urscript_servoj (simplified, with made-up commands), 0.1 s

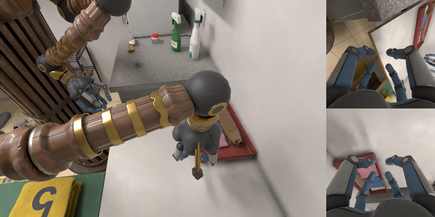R joints 33 87 -83 72 92 -91 -107, 825 -187 955, -2 15 -99, -83 55 10, 47, tips 0 -34 179, 33 0 179, 0 33 179, -33 0 179. L joints -20 106 -122 145 65 -101 37, 344 -51 886, 67 6 -74, 47 75 48, 53, tips 0 36 179, 36 0 179, 0 -37 179, -36 0 179. Torso joints 241. Base. Camera 834 -444 1419, -26 62 -74, 94 33 -5
right: servoj([0.5785, 1.5222, -1.4536, 1.2581, 1.6098, -1.5837, -1.8704])
right: rq_move(193)
right: set_thumb([0.000, -0.034, 0.179])
right: set_index([0.033, 0.000, 0.179])
right: set_middle([0.000, 0.033, 0.179])
right: set_ring([-0.033, 0.000, 0.179])
left: servoj([-0.3503, 1.8421, -2.1291, 2.5352, 1.1414, -1.7687, 0.6387])
left: rq_move(186)
left: set_thumb([0.000, 0.036, 0.179])
left: set_index([0.036, 0.000, 0.179])
left: set_middle([0.000, -0.037, 0.179])
left: set_ring([-0.036, 0.000, 0.179])
set_torso([0.241])
set_base([0.000, 0.000, 0.0000])

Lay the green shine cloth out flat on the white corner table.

right: servoj([0.6497, 1.5242, -1.4571, 1.3343, 1.6209, -1.5932, -1.8550])
left: servoj([-0.3489, 1.8430, -2.1288, 2.5360, 1.1419, -1.7684, 0.6382])
left: set_thumb([0.000, 0.036, 0.178])
left: set_index([0.037, 0.000, 0.179])
left: set_ring([-0.037, 0.000, 0.179])
set_base([0.000, 0.000, 0.0004])
